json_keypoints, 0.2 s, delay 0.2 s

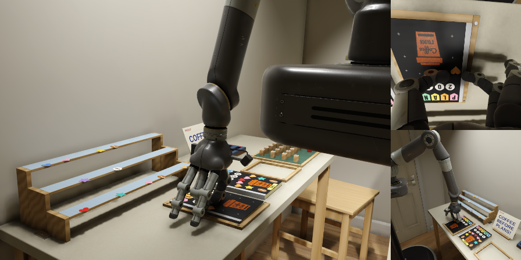R 497 -163 22, 2 5 -100, -16 99 5, 24, tips 0 -26 157, 30 112 167, 0 22 161, -30 112 166. Base. Camera -62 492 399, 67 -71 -21, -73 -69 2
{"arm": {"points": [494.8, -169.2, 141.6, 500.2, -184.4, 20.7, 492.9, -141.0, 22.9], "thumb": [0.0, -25.5, 157.2], "index": [30.3, 112.0, 166.7], "middle": [0.0, 21.9, 160.5], "ring": [-30.3, 112.0, 166.2]}, "base": [0.0, 0.0, 0.000]}

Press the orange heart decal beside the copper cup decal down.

{"arm": {"points": [484.6, -157.5, 139.9, 489.5, -168.3, 18.5, 482.3, -125.2, 22.3], "thumb": [0.0, -24.9, 158.1], "index": [30.3, 123.1, 158.4], "middle": [0.0, 22.4, 160.5], "ring": [-30.3, 122.9, 158.7]}}
